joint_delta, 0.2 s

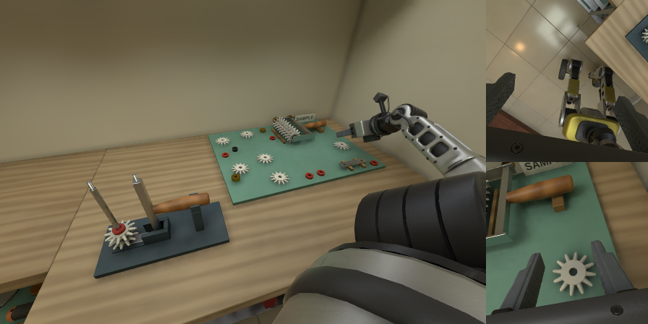R joints 131 123 -112 72 -92 48 -28, 270 -784 932, 70 -36 -61, -46 -89 0, 53. L joints -21 147 56 75 140 -115 36, 366 233 1300, 0 0 -100, 0 -100 0, 110. Torso joints 383. Base. Head -46 37. Camera 101 -62 1271, 56 -57 -60, -72 -70 0

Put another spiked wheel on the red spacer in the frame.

R504502487497502490496500 B500500500
